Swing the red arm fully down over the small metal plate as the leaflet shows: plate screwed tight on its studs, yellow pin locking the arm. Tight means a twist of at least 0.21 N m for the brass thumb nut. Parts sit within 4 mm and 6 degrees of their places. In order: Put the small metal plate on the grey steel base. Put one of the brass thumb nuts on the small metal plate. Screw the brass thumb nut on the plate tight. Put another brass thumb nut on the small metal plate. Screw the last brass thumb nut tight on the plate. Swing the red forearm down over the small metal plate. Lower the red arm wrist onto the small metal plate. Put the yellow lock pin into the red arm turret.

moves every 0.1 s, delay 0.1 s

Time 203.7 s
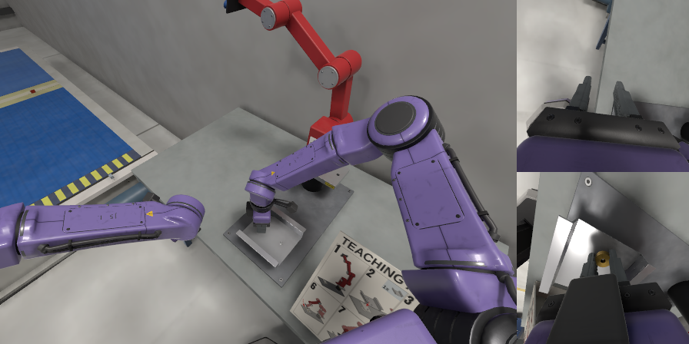C548 R502671344500600500501500600025e560558326 L446647334471586543565484575042e395564272 E482548

hold
R500500500
R501500500500496500500
R501500500500477500500
R500500500500455500500
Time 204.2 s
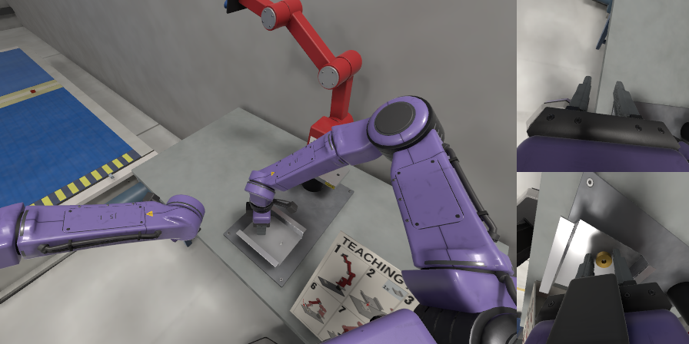C548 R502671344500600500499500600037e560558326 L446647334471586543565484575042e396564272 E482548

R500500500500440500500
R500500500500435500500
R500500500500435500500
R500500500500435501500e499499500
R500499500500434501500
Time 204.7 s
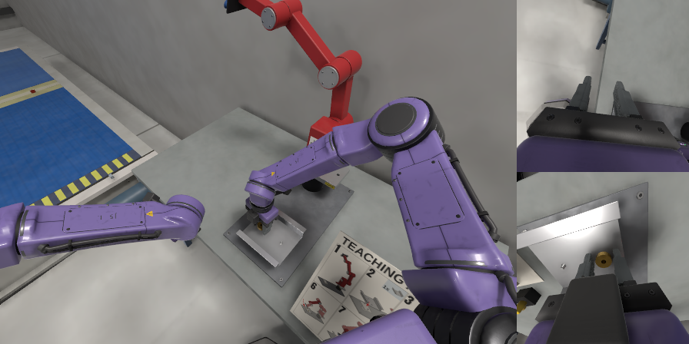C548 R502671344500600500424500565037e560558326 L446647334471586543565484575042e396564272 E482548

R500499500500434500500
R500500500500434500500
R500500500500435500500
R500500500500434501500
R500500500500434501500
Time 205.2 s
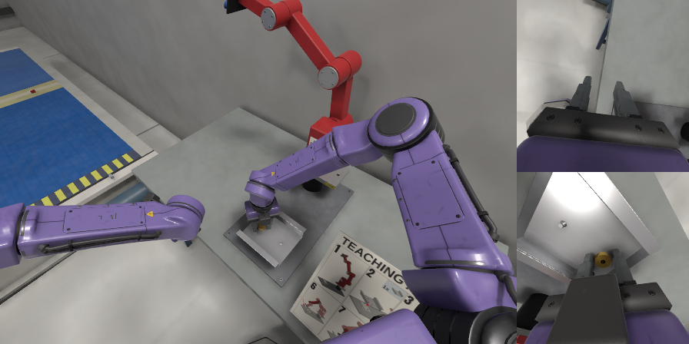C548 R502671344500600500406500467037e560558326 L446647334471586543565484575042e396564272 E482548

R500500500500434500500
R500499500501435500500e497499500
R500499500500435500500
R500499500500434500500
R500500500500434500500
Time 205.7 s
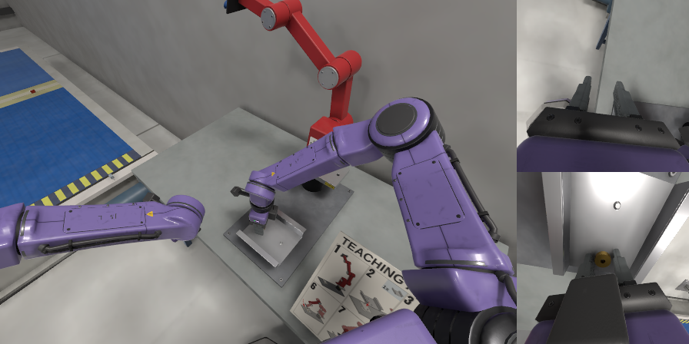C548 R502671344500600500481500402037e560558326 L446647334471586543565484575042e396564272 E482548

R500500500500434501500
R500500500500435500500
R500500500500435500500
R500500500500434500500e497499500
R500500500500434500500
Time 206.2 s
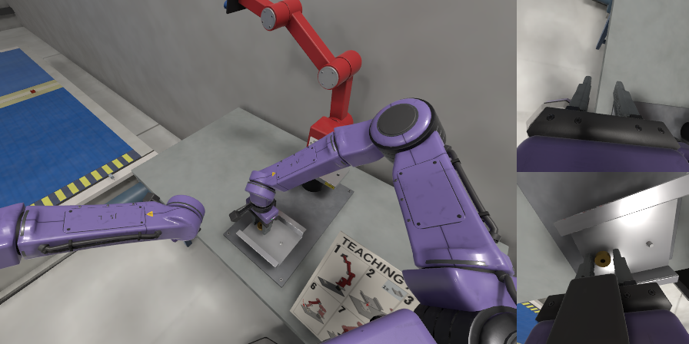C548 R502671344500600500575500434037e561559326 L446647334471586543565484575042e395564272 E482548

R500499500500434500500
R500499499500435500500
R500500499500435500500
R500500500500438500500
R500500500500457500500
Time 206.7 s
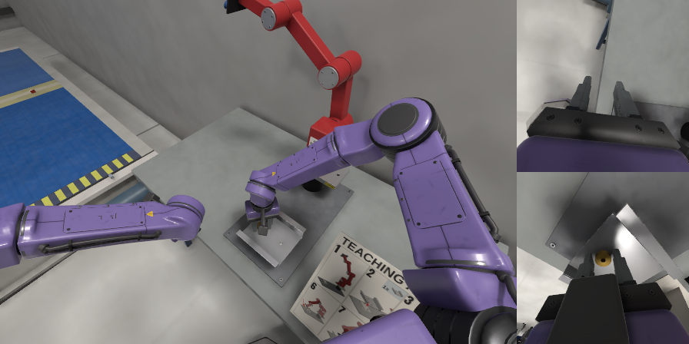C548 R502671344500600500595500531037e561559326 L446647334471586543565484575042e396564272 E482548

R500500500500479500500
R500500500
R500500500500499500463
hold
hold
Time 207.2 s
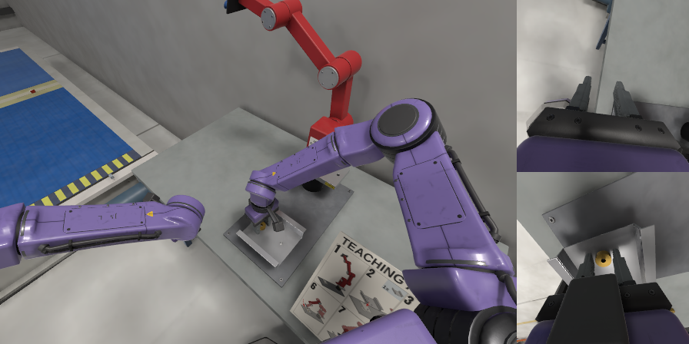C548 R502671344500600500577500564026e561559326 L446647334471586543565484575042e396564272 E482548

hold
R499500499500504500500
R500500499500524500500
R500500500500545500500e496499500
R500500500500560500500
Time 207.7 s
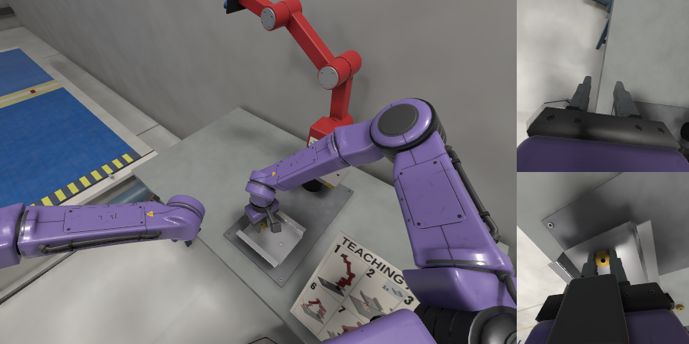C548 R502671344500600500586500551025e561559326 L446647334471586543565484575042e395564272 E482548

R500500500500565500500
R500500500500566500500
R500500500500566500500
R500500500500566500500
R500500500500566500500e499499500
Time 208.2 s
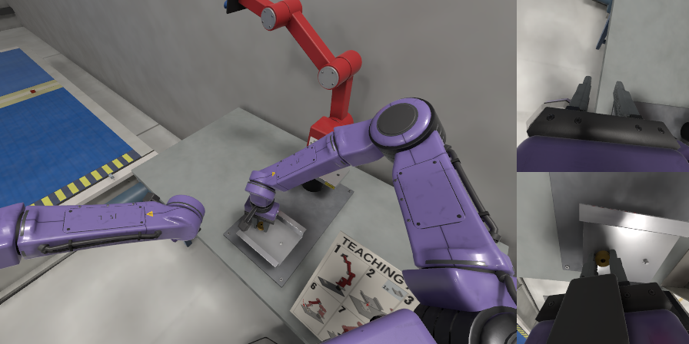C548 R502671344500600500588500453025e561559326 L446647334471586543565484575042e396564272 E482548

R500500499500565500500
R500500499500565500500
R500500499499566500500
R500500499499566500500e498500500
R500500499500566500500
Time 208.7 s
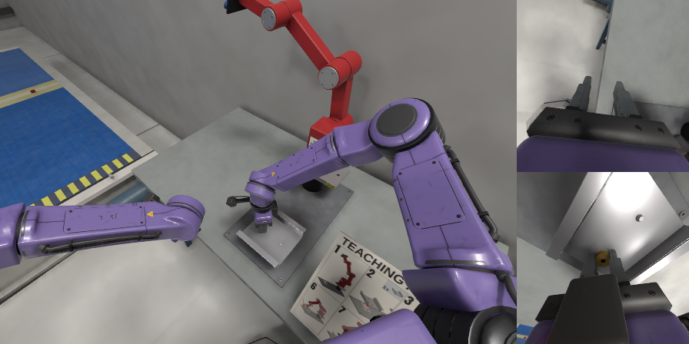C548 R502671344500600500504500400025e561559326 L446647334471586543565484575042e396564272 E482548

R500500499500566500500
R500500499500566500500
R500500499500566500500
R500500499500565500500
R500500499500566500500e499500500
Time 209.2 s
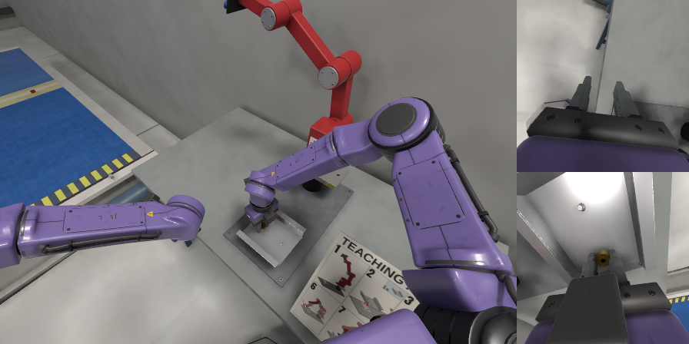C548 R502671344500600500416500446025e560558326 L446647334471586543565484575042e396564272 E482548

R500500499500566500500
R500500498500566500500e497499500
R500500498500566500500
R500500498500565500500
R500500498500565500500e499499500
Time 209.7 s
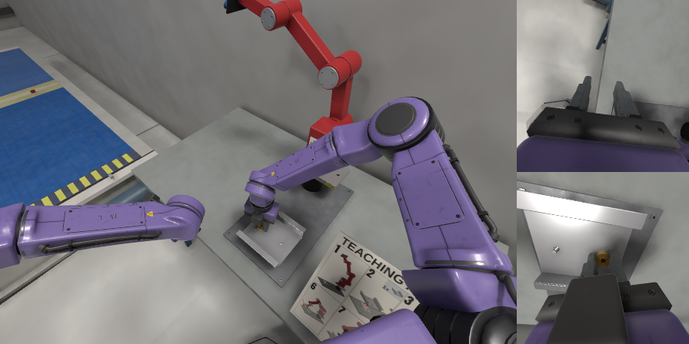C548 R502671344500600500411500545025e560558326 L446647334471586543565484575042e395564272 E482548

R500500499500566500500
R499500499500566500500
R499500499500562500500
R499500499500542500500e499497499
R499500499500521501500
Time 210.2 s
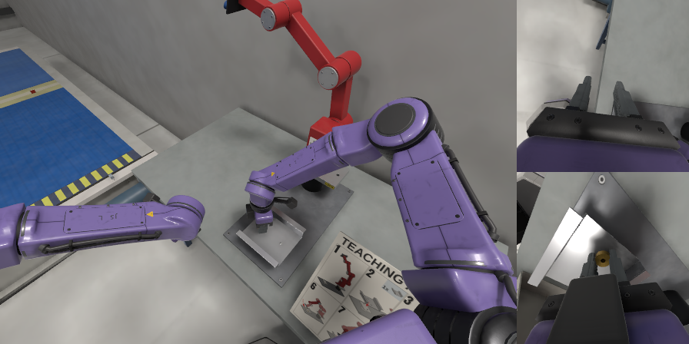C548 R502672344500600500490500600025e560558326 L446647334471586543565484575042e395564272 E482548

hold
hold
hold
R499500499500499500512
hold
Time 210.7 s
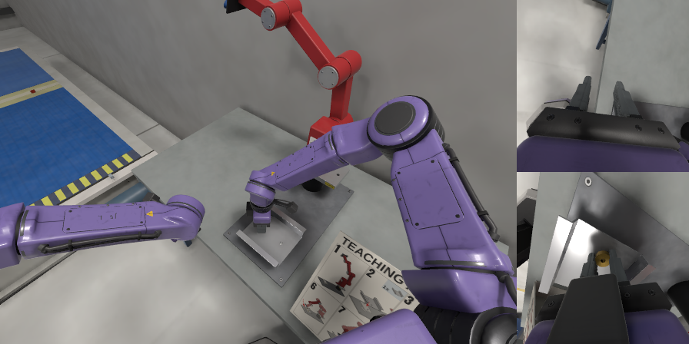C548 R502671344500600500501500600026e559558326 L446647334471586543565484575042e395564272 E482548

hold
hold
R500500500500496501500
R501500500500477501500
R500500500500455500500
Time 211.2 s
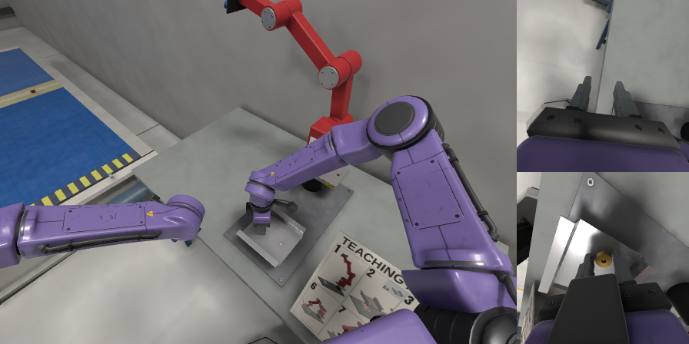C548 R502671344500600500497500600037e559558326 L446647334471586543565484575042e396564272 E482548

R500499500500440500500
R500499500500436500500
R500500500500435500500
R500500500500434500500
R500500500500434500500e497499500
